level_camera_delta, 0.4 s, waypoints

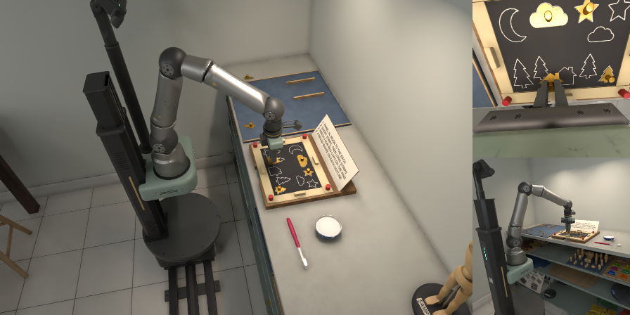R 63 944 931, 0 100 1, 17 1 -99, 11. Base. Camera 1010, -6 71 70, 100 8 0

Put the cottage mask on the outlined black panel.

R503518471499500500489 B500500500
